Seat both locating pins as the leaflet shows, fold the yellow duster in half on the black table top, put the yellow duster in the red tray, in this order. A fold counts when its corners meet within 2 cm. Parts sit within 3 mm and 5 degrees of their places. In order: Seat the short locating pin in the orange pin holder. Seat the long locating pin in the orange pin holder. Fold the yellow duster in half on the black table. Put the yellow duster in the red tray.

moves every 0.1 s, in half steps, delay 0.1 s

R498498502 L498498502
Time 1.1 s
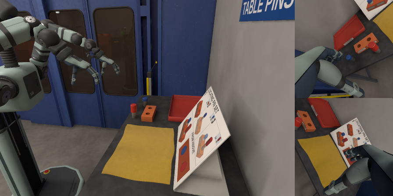C523 R432556425500600500599500512081t513490603i518589604m503590605r489590602e356517383 L438570515501600500401500487081t513510603i518411604m503411605r489410602e347501532

B502501498
B509505494
L498500502 B518509488
B528514482
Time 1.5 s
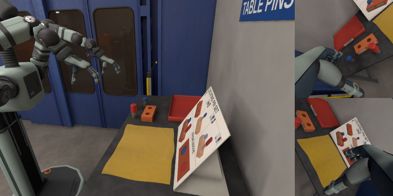C523 R433555424500600500599500510081t513490603i518589604m503590605r489590602e357516383 L440569514501600500401501488081t513510603i518411604m503411605r489410602e349501533

B536518477
B543521473
B549523468
B553525465
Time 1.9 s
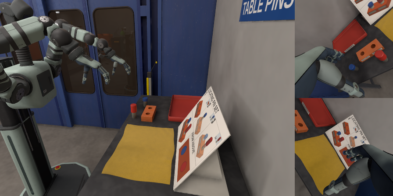C523 R445556425500600500600500503081t513490603i518589604m503590605r489590602e364516389 L459570514500600500400500496081t513510603i518411604m503411605r489410602e366501538

B554527464
B556527463
B555526464
B554526466
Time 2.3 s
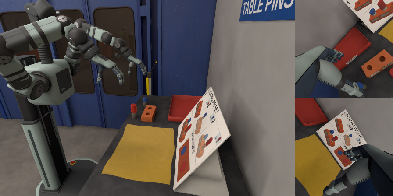C523 R459556424499600500600500494081t513490603i518589604m503590605r489590602e376516396 L481570511500600500400500505081t513510603i518411604m503411605r489410602e394501545

B550524468
R494498502 B545522471
B537518475
B530515480
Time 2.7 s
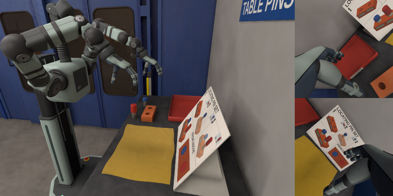C523 R475556421499600500599501483081t513490603i518589604m503590605r489590602e388517402 L506570506500600500401500516081t513510603i518411604m503411605r489410602e420501548

B521511486
B513507491
hold
hold
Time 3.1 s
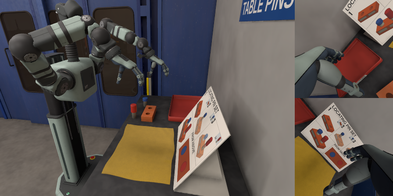C523 R480556420499600500598501479081t513490603i518589604m503590605r489590602e393517404 L514570503500600500402500520081t513510603i518411604m503411605r489410602e432501549

hold
hold
hold
hold
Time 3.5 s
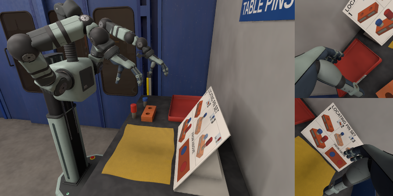C523 R479556420500600500598500479081t513490603i518589604m503590605r489590602e393517404 L513570503501600500402501520081t513510603i518411604m503411605r489410602e433501549

hold
hold
hold
hold
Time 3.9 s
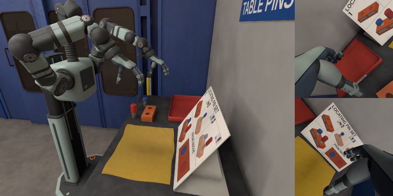C523 R479556420500600500598500479081t513490603i518589604m503590605r489590602e393517404 L514570503500600500402500520081t513510603i518411604m503411605r489410602e433501549

hold
Lr500504501
Li501500500m501500500r500524499
Li502500500r501551481
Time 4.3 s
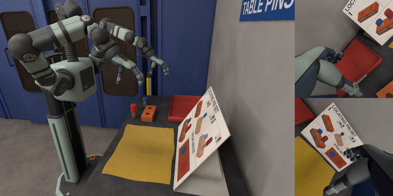C523 R479556420500600500598500479081t513490603i518589604m503590605r489590602e393517404 L514570503500600500402500520081t513510603i518411604m503411605r489410602e433501549

Lm502500500r502551460
Lr503531456
hold
hold
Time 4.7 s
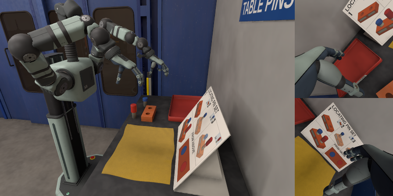C523 R479556420500600500598500479081t513490603i518589604m503590605r489590602e393517404 L514570503500600500402500520081t513510603i520411604m505411605r492467563e433501549

Lr500500496
L498502505t500497501i500505501m500503500
L493508509500504500500t500494501i500508501m500506500
L488516518500510500500t500491501m500509500
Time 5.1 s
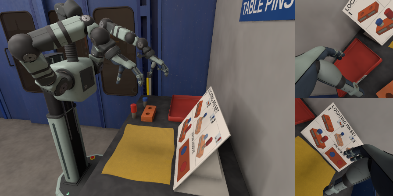C523 R479556420500600500598500479081t513490603i518589604m503590605r489590602e393517404 L514571503500600500402500520081t513509604i520414605m505412605r492467556e433501549

L482528529500516500500i500505500m500505500
L475542540500524500500t500495500i500504500m500505500
L469556551500530500500i500501500m500502500
L467564557498532501500t500488501i500506501m500507500r500499498
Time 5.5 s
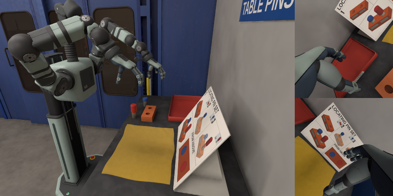C523 R479556420500600500598500479081t513490603i518589604m503590605r489590602e393516404 L510577508500600500405500531069t513501604i520421605m505419605r492467556e433500556

L463566558498534501500t500498500i500501500m500502500r500499500
L462566556500536500500t500494500i500503500m500503500
L462564556500534500500t500504499i500499499m500499500r500500501
L463566558500534500500
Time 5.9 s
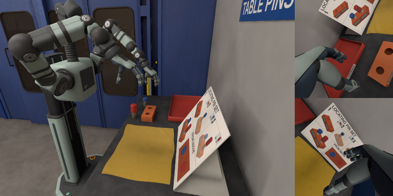C523 R479556420500600500598500479081t513490603i518589604m503590605r489590602e393517404 L502592521501600500417500556059t513495605i520424606m505423605r492466555e436502570

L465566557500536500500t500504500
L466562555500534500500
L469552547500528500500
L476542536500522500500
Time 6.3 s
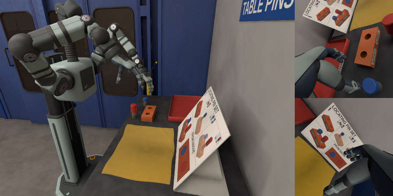C523 R479556420500600500598500479081t513490603i518589604m503590605r489590602e393517404 L494606533501600500434501575063t513499605i520423605m505423605r492466555e440508584

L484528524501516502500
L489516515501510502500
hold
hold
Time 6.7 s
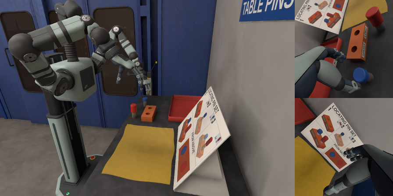C523 R479556420500600500598500479081t513490603i518589604m503590605r489590602e393517404 L492612537500600500442500581063t513499605i520423605m505423605r492466555e442512590

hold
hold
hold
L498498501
